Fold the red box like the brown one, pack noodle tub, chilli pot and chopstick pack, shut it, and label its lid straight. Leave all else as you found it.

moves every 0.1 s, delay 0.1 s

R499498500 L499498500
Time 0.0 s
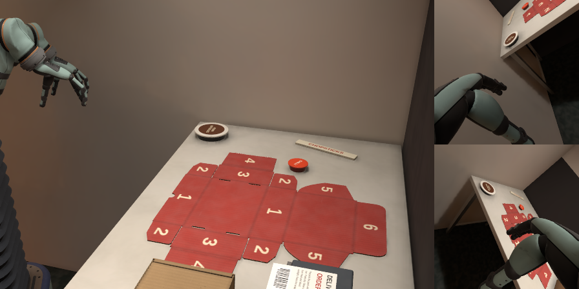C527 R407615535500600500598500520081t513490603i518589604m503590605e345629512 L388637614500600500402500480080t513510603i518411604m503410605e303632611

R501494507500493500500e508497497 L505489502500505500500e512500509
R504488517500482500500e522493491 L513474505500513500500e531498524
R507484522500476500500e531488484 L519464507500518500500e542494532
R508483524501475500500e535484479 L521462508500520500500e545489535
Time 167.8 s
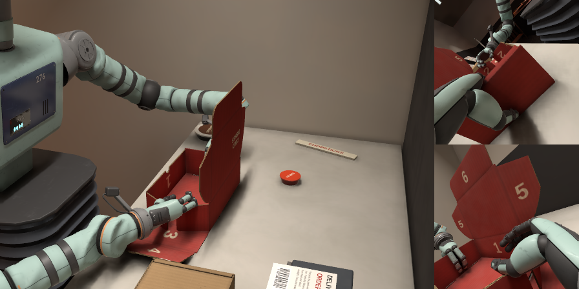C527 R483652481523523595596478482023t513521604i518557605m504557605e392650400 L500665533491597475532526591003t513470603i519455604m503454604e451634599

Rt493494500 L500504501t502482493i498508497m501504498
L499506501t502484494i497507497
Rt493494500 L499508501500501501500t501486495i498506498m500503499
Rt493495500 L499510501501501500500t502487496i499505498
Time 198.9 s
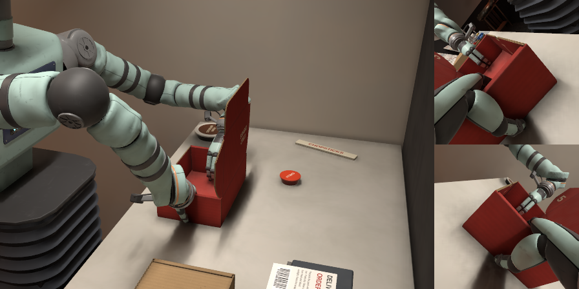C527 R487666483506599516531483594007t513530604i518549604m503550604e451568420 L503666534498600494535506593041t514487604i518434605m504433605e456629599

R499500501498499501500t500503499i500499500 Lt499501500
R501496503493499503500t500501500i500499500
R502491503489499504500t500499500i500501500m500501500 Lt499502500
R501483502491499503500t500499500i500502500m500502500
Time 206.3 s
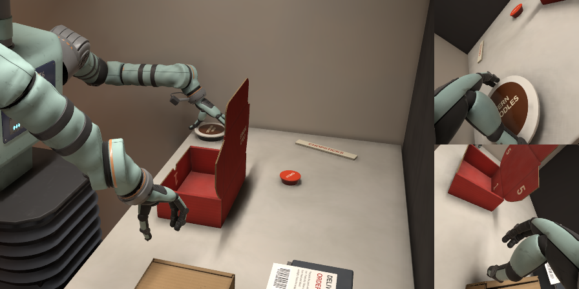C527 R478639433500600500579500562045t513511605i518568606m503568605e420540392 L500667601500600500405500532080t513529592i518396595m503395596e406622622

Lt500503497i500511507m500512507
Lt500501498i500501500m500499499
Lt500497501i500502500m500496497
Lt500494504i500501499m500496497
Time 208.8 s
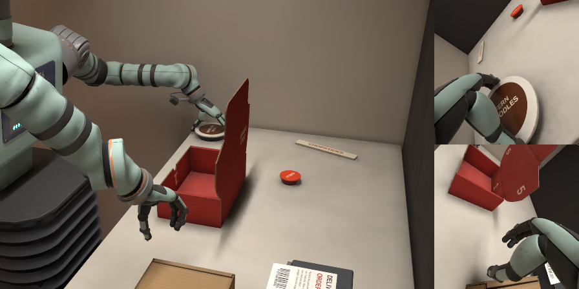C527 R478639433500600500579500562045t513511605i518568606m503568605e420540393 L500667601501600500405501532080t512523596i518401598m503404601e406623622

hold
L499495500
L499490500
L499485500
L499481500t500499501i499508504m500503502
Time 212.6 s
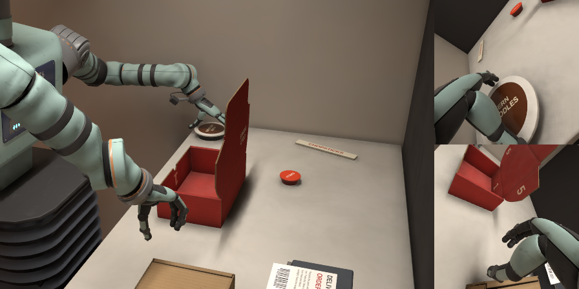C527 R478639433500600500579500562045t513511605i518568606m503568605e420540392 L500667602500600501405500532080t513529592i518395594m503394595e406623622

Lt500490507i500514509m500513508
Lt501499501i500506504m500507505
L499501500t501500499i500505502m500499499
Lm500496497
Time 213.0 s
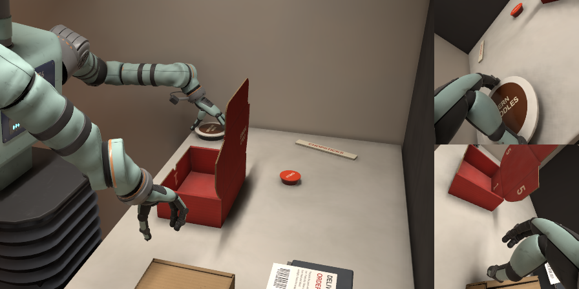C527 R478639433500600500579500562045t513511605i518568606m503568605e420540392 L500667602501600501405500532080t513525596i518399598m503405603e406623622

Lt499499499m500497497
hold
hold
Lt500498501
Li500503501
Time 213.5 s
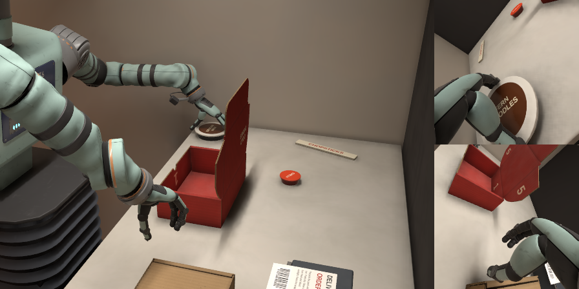C527 R478639433500600500579500562045t513511605i518568606m503568605e420540392 L500667602501600501405500532080t513524595i518400598m503402600e406623622

Lt501497502
Lt500496503i500504502m500501501
hold
hold
Lt500497502i500505503m500501501
hold
hold
Lt499500499i499507503
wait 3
L499498500
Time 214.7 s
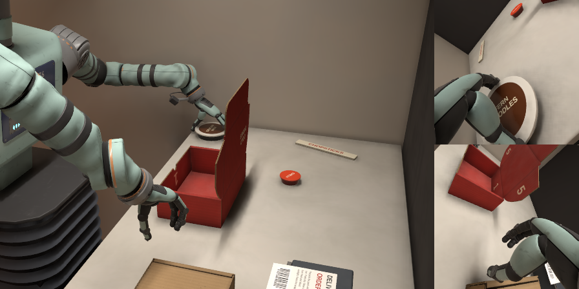C527 R478639433500600500579500562045t513511605i518568606m503568605e420540392 L500667602501600501405501532080t512522596i518401598m503403601e406623622

L499497500
L499495500
L499494500
L499493500t500499501i500508504m500504501
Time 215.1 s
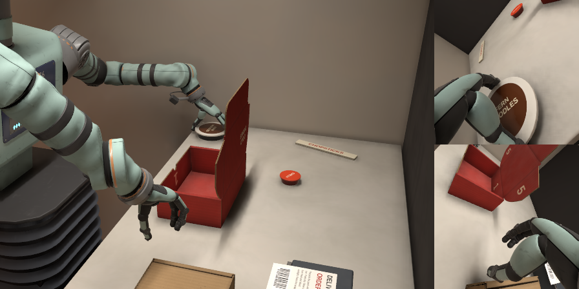C527 R478639433500600500579500562045t513511605i518568606m503568605e420540392 L500666602501600501405500532080t513521597i518402599m503403601e406622622

L499491499t500497502i500508504
L498490499t499495503i500508504m500504502
L499490500t499494503i500508504m500504502
L499493500t499493503i500508503
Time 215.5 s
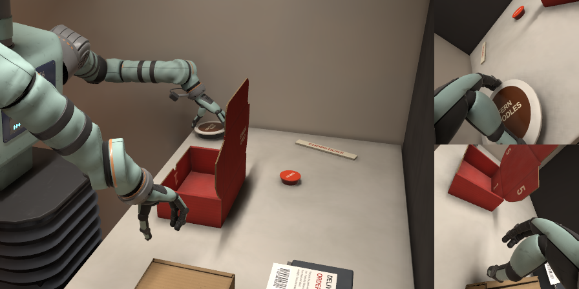C527 R478639433500600500579500562045t513511605i518568606m503568605e420540392 L500663602500600501405500532080t512518599i518408603m503408603e406620623

Lt501495502i500507502m500503501
L499498499t501498501i500504502m500502501
Lt501498501i500505502m500504502
Lt500497502
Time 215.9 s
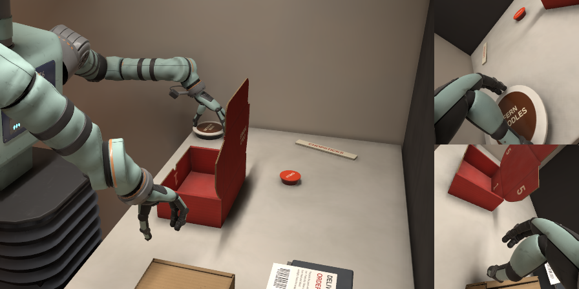C527 R478639433500600500579500562045t513511605i518568606m503568605e420540392 L500662602500600501405500532080t512514601i518412605m503410604e406620624

L499495500t500502500i500497499m500496499
L499492500t501511495i500483492m500486493
L499491499t499517489i500480488m500479487
L498492500t500514489i500481487
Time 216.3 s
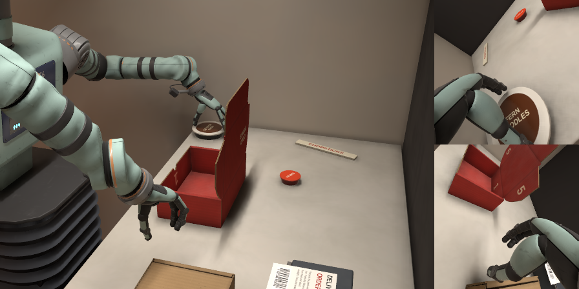C527 R478639433500600500579500562045t513511605i518568606m503568605e420540392 L500660602501600501405500532080t513523597i518401599m503399599e406618624

L492494503500500502500t500508493i500489491m500490492
L488495506500500504500
L491497504t500502498
hold
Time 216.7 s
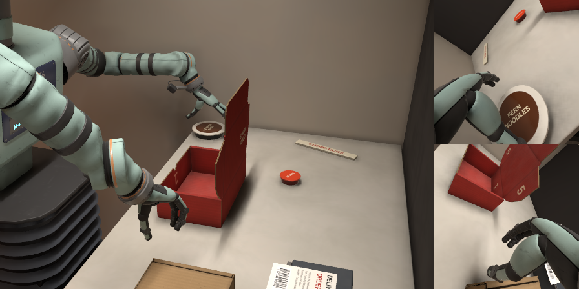C527 R478639433500600500579500562045t513511605i518568606m503568605e420540392 L496659604497600501405497532080t513531590i518390590m503389591e404615625

hold
hold
L499507500
L499515501
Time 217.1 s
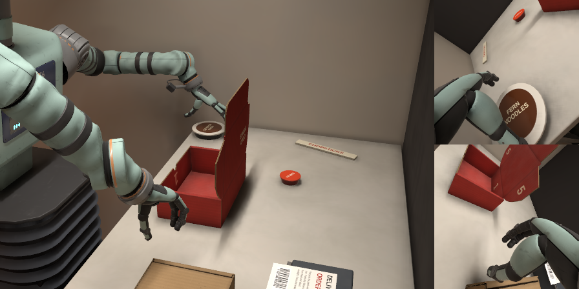C527 R478639433500600500579500562045t513511605i518568606m503568605e420540392 L496661604497600501405497532080t512532589i518390590m503389591e404616625

L498515501
L498512500
L499508500
L499505500
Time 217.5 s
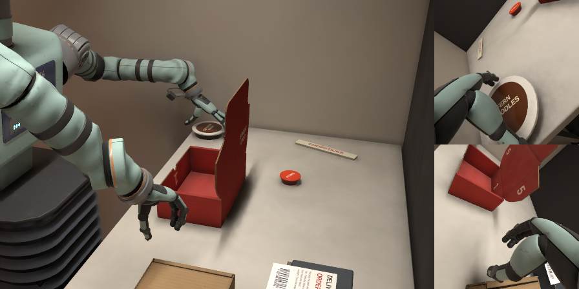C527 R478639433500600500579500562045t513511605i518568606m503568605e420540392 L496667604497600501405497532080t512532589i518390590m503389591e404620624

hold
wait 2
Lt500495505i500507506m500506505
Lt500490508i500513509m500511509
Lt500489508i500515510m500512509
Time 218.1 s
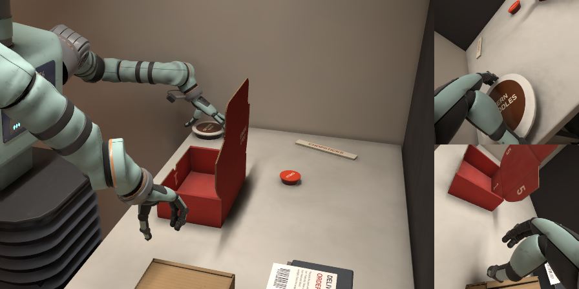C527 R478639433500600500579500562045t513511605i518568606m503568605e420540392 L496667604497600501405497532080t512529592i518393593m503392593e404620623

Li500501500m500513508
L499500500500500501500t501503498i500502501m500508504
L499500500t500502498i500506503m500499499
Lt500501498i500507504m500497498
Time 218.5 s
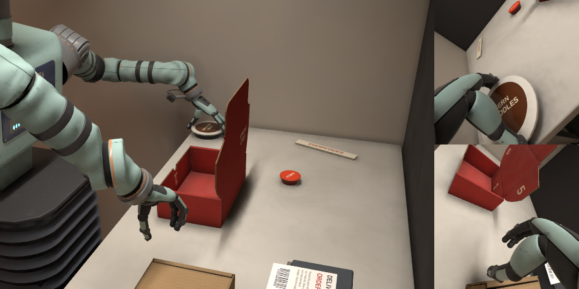C527 R478639433500600500579500562045t513511605i518568606m503568605e420540392 L496667604497600501405497532080t513525595i518398597m503403602e404620623

Lt500496502i500508504m500501500
Li499506503
hold
hold
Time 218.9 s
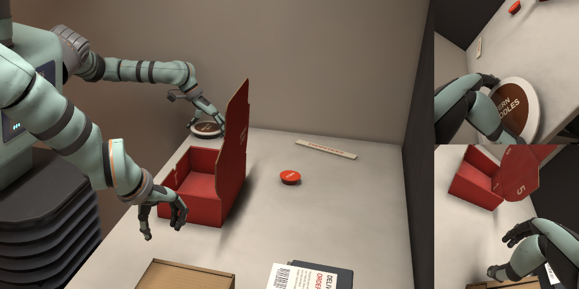C527 R478639433500600500579500562045t513511605i518568606m503568605e420540392 L496667604497600501405496532080t513524596i518402599m503404601e404620623

Lt500498501i500505502
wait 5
Lt498500499m500501500
hold
hold
Lt500501500i500504502
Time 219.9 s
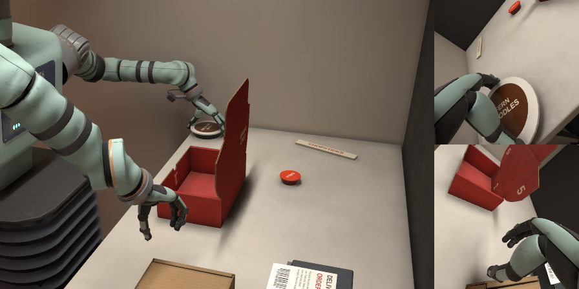C527 R478639433500600500579500562045t513511605i518568606m503568605e420540392 L496667604497600501405497532080t513521596i518402599m504404601e404620623

Li500502501
Li499500500m500499500
Lt500502499i500499499m500498499
Lt500502498i500498498m500497498
Lt499503498m500496498
Lt500506495i500494496m500492495
Lt501506494i500493495m500491494
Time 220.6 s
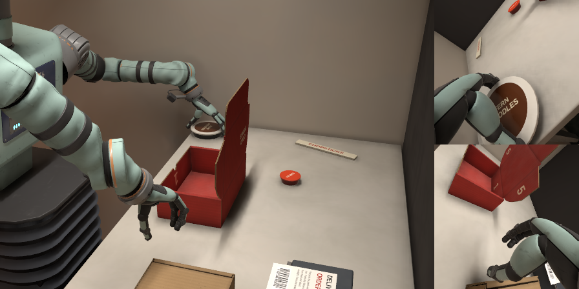C527 R478639433500600500579500562045t513511605i518568606m503568605e420540392 L496667604496600501405496532080t512526594i518399596m504400599e404620623

Lt501503496m500493495
Lt501500500m500496497
Lt500499501
hold
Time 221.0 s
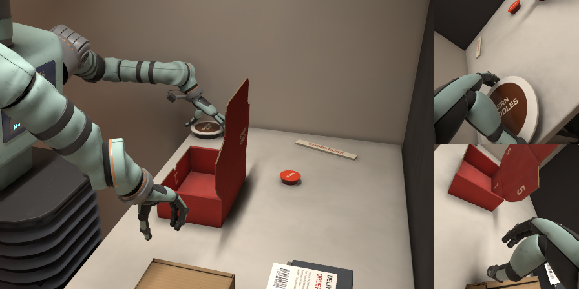C527 R478639433500600500579500562045t513511605i518568606m503568605e420540392 L496667604496600501405496532080t513530590i518392592m503392593e404620623

hold
Lt495495505
Lt496489508
Lt496489508
Lt495490506
Lt494490505
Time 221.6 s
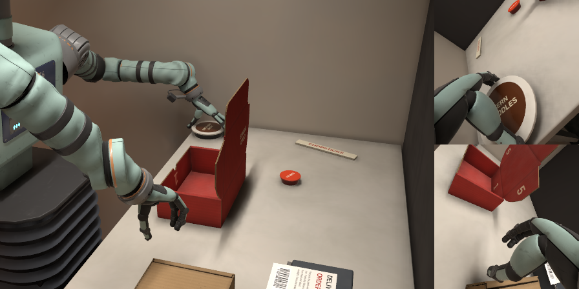C527 R478639433500600500579500562045t513511605i518568606m503568605e420540392 L496667604496600501405496532080t508520598i518392592m503392593e404620624

Lt492487504
Lt491485503
Lt492487502
Lt495491501
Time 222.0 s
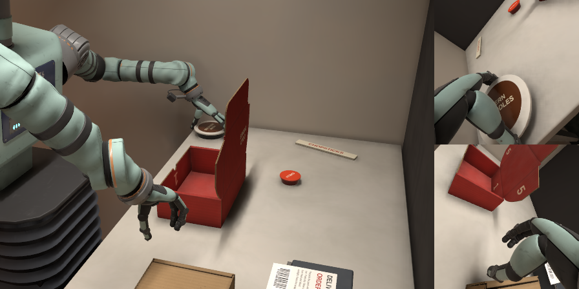C527 R478639433500600500579500562045t513511605i518568606m503568605e420540392 L496667604496600501405496532080t497510601i519390590m504391592e404620624

Lt500494502i499502502
Lt503495502m500502501
Lt504495503m499502501
Li498503502
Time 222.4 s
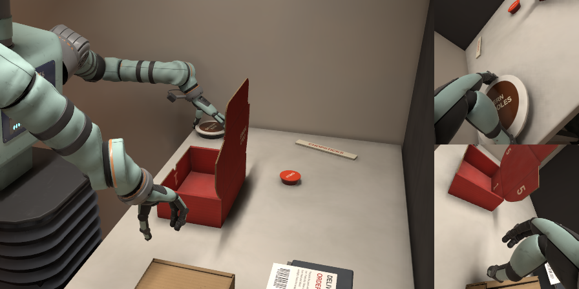C527 R478639433500600500579500562045t513511605i518568606m503568605e420540392 L496667604496600501405496532080t497509601i518390590m504390592e404620624

L499498499
L499496499e500503499
L499495499
L499494499
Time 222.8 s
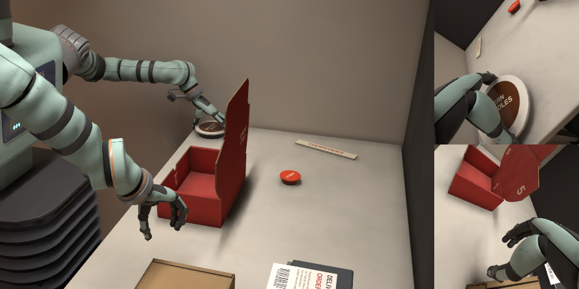C527 R478639433500600500579500562045t513511605i518568606m503568605e420540393 L496667604496600501405496532080t499510601i517390590m503390592e404620623

L499493500
L498494500
Lt499494501
L499497499t498494501
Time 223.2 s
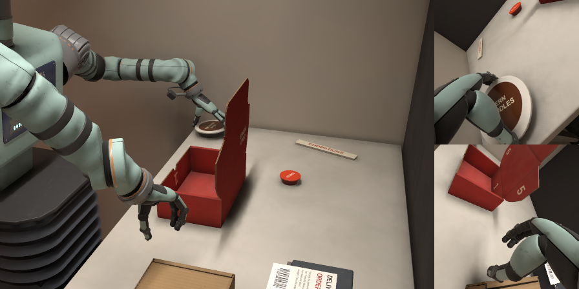C527 R478639433500600500579500562045t513511605i518568606m503568605e420540393 L496665604496600501405496532080t499508602i517391591m503391592e404619624

Lt498493501
hold
L499498500t501494502
L499500500t502494502
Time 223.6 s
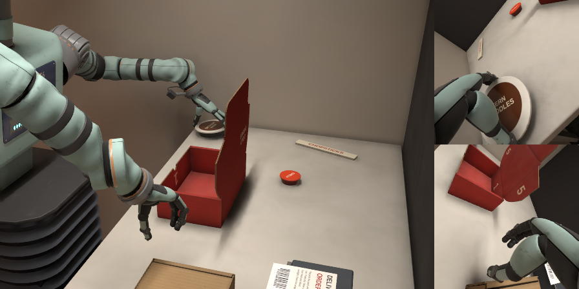C527 R478639433500600500579500562045t513511605i518568606m503568605e420540393 L496665604496600501405496532080t497506602i517391591m503391592e404619624

L499503500
L499504499
L499504499
L499503500
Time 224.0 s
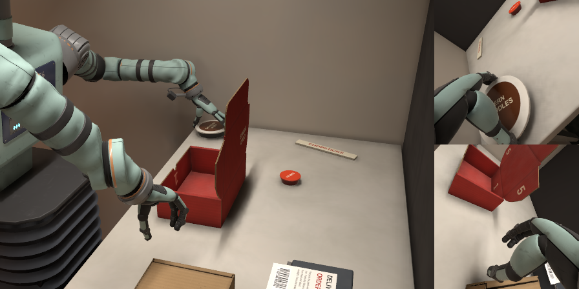C527 R478639433500600500579500562045t513511605i518568606m503568605e420540393 L496666604496600501405496532080t498507601i517390590m503390592e404620624

hold
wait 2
Lt500496501i500502501m500501500
Lt500499500i500500501m500500501
Lt500501500i500499499m500499499
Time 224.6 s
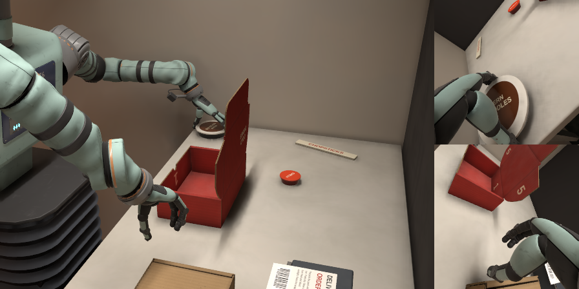C527 R478639433500600500579500562045t513511605i518568606m503568605e420540393 L496667604496600501405496532080t498509601i517388590m502389592e404620623

Lt500501500i500499499m500499499
Lt500502499
Lt500503498
hold
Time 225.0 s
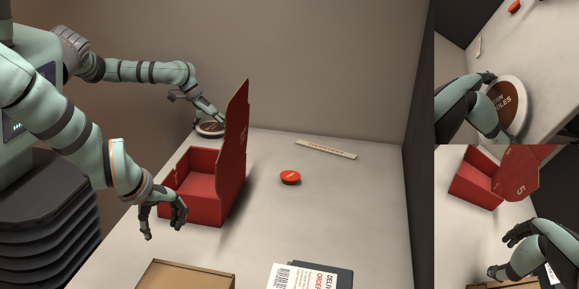C527 R478639433500600500579500562045t513511605i518568606m503568605e420540393 L496667604496600501405496532080t498512600i517388589m502388591e404620623

Lt501501499
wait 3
Lt499499501
hold
Lt500500501
Lt502501500
Lt501501499
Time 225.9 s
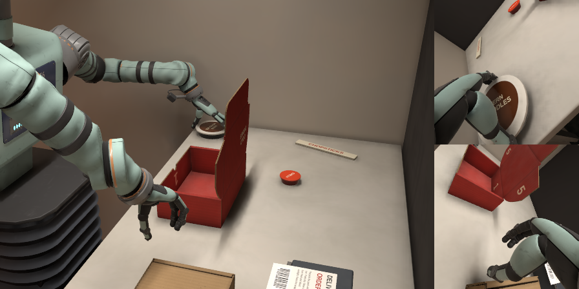C527 R478639433500600500579500562045t513511605i518568606m503568605e420540393 L496667604496600501405496532080t499513599i517388589m502388591e404620623

hold
hold
L500496499
L501493499
L501490499t503506497
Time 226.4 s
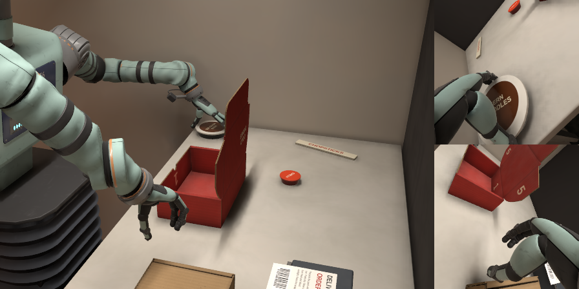C527 R478639433500600500579500562045t513511605i518568606m503568605e420540393 L497666604496600501405496532080t499514598i517388589m502388591e405620624

L501490499t505511494i500501500m501501500
L501493501501498502500t506513493i500502501
L501496503502496504500t506510494
L502498503502496505500t506507496
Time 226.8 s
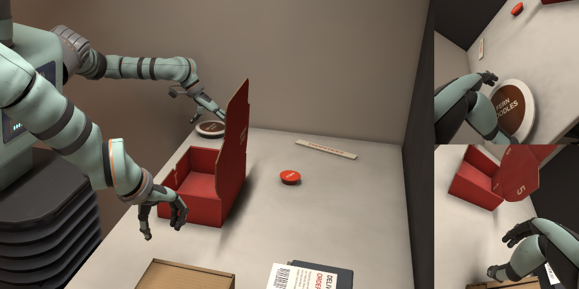C527 R478639433500600500579500562045t513511605i518568606m503568605e420540393 L497664605494600502405494530080t504525592i517389589m503389591e407617625

L502498503501496505500t506504497
Lt505503498
L500498500501499501500
Lt502501500
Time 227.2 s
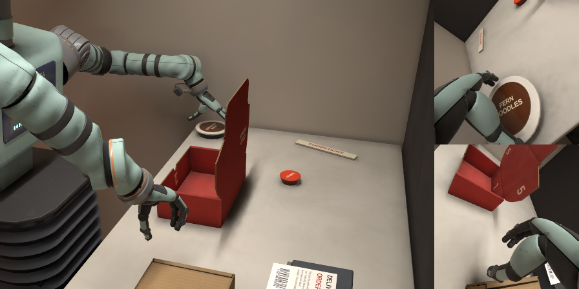C527 R478639433500600500579500562045t513511605i518568606m503568605e420540392 L498664606488599503404488525080t512531589i517390589m503389591e410615626

hold
L499499499
L499504500
L499508500
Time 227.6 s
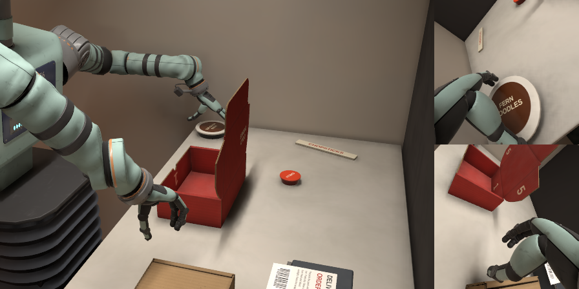C527 R478639433500600500579500562045t513511605i518568606m503568605e420540393 L498665606488599503404487525080t513531589i517390589m503389591e410615626

L498508499
L498506499
L499504500
L499503500
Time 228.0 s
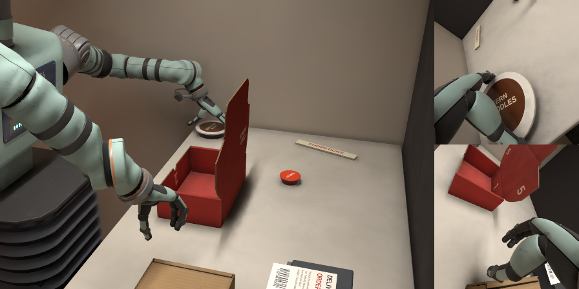C527 R478639433500600500579500562045t513511605i518568606m503568605e420540393 L498668606488599503404488525080t513531589i517390589m504389590e410617625

hold
L499502500m500501501
hold
Lm500501502
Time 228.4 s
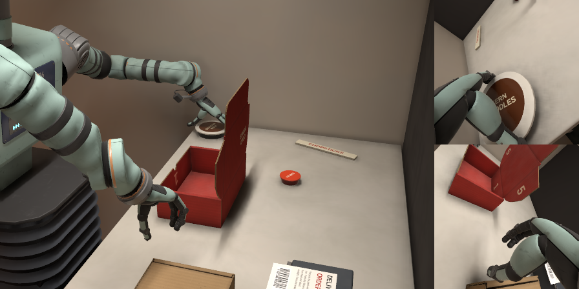C527 R478639433500600500579500562045t513511605i518568606m503568605e420540393 L498668606489599503404489525080t513531589i517390589m504389590e409618624

Lt500498502i500503503m500504504
Lt500492507i500509507m500509508
Lt500489509i500512509m500513510
Lt500490507i500499499
Lt500497503m500515509
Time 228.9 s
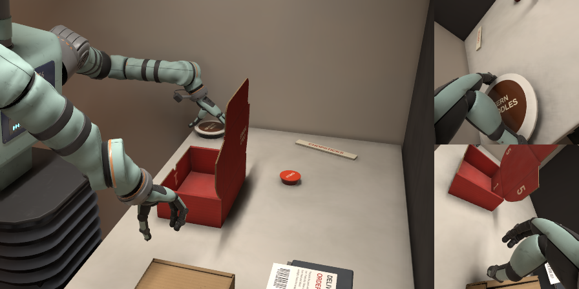C527 R478639433501600500579500562045t513511605i518568606m503568605e420540393 L499668606490599503404490525080t512525595i517396595m503391594e409618624

Lt500506495m500516509
Lm500517509
Lt500506494m501518509
Lm501520509
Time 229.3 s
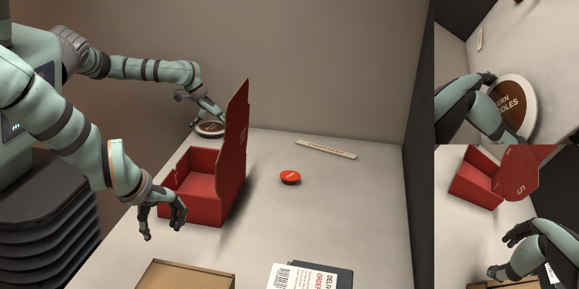C527 R478639433501600500579500562045t513511605i518568606m503568605e420540393 L499667605492600503404491525080t513529592i517392591m503392596e409618624

hold
Lm501521508
Lm500522508
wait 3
Lm501522507
L496507502500500505500
Lt500498501i500502501m501511503
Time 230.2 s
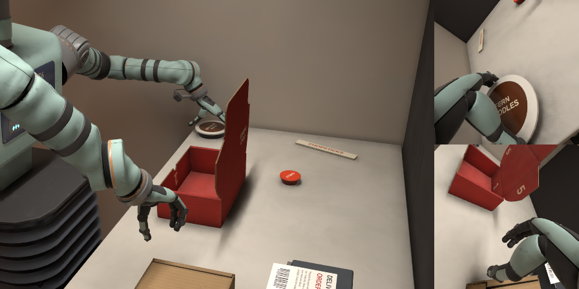C527 R478639433501600500579499562045t513511605i518568606m503568605e420540393 L499667605493600502404492525080t513530590i517391591m503394599e409618624

Lt500495504i500504503m500511503
Lt500492506i500506504m500512504
L497506501t500493505i500505503m500513505
Lt500496502
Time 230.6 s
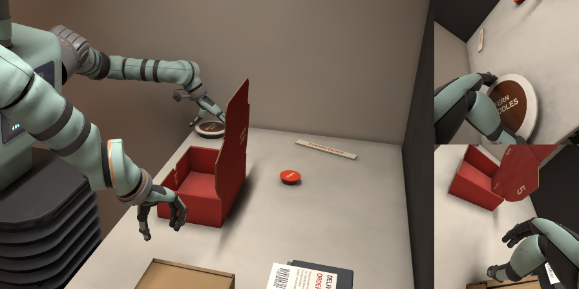C527 R478639433501600500579499562045t513511605i518568606m503568605e420540393 L499667606492600502404492525080t513523595i517397595m503394597e409618624

Lt500501499i501500500m500512505
Li500499500
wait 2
Lt500499501i500501500
Lt500498501i500502500m500513505
Lt500497502i500502501
Lt500501500i500499500m501512505
Li500499500
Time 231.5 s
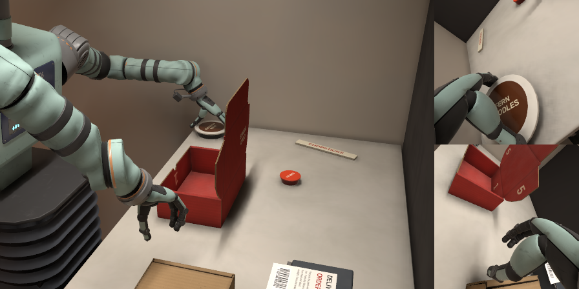C527 R478639433501600500579499562045t513511605i518568606m503568605e420540393 L499667605492600502404492525080t513523596i517396595m503394597e409618624

Lt500501499i500501500
Lt500498501i500502501m500513506
Li500503502m500514506
Lt500496502
Lt500499500i500500501m500513506
Lt500501500
Li500501500
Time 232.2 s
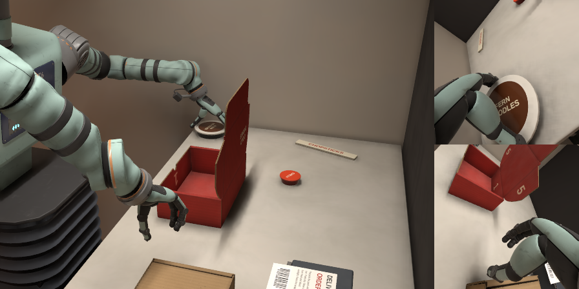C527 R477639433501600500579499562045t513511605i518568606m503568605e420540393 L499667605492600502404492525080t513523596i517397596m503394598e409618624

hold
Lt500499500m501514505
Li500501501m501514506
Lt500497501i500502501m500515506
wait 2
L497505501t500500501i500500501m500507503
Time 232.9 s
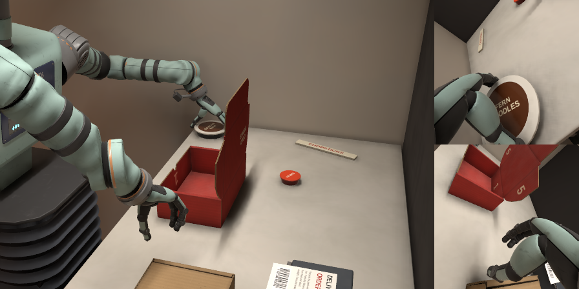C527 R478639433501600500579499562045t513511605i518568606m503568605e420540393 L499667605492600502404492525080t513521597i517400596m503395598e409618624

L497502501t500501500i500499500m501500500
L497500501t500502499i500499499m500499499
L497497501t500502498i500498498m500499499
L495491501500500501500t500503498i500497498m500498499
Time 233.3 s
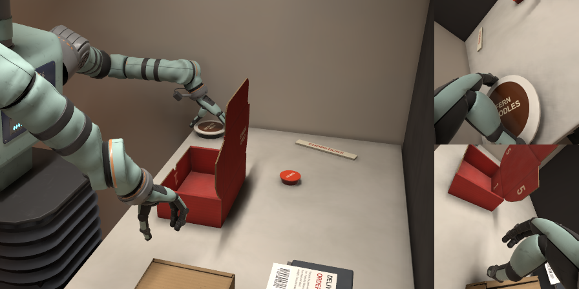C527 R478639433500600500579500562045t513511605i518568606m503568605e420540393 L498666606489599503404489525080t513524595i517397595m503393597e409617625

L493484501500500498500t500503498i500497498m500497498e492497501
L494479500499500495500t500505496i500496497m500496495
L497480500498500494500m500499497
L499487500i500498499m500501498
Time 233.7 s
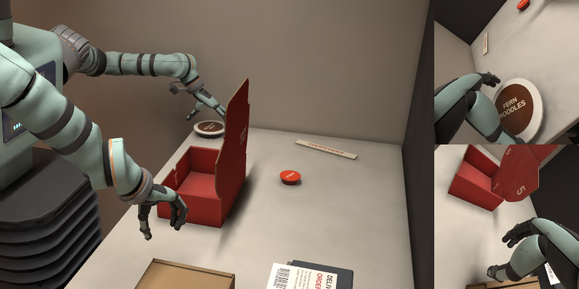C527 R478639433501600500579500562045t513511605i518568606m503568605e420540392 L497659606496600501403496526080t512528592i518393592m503390593e404616625

hold
Lm500501500
hold
Lt500498502i500503502m500503502
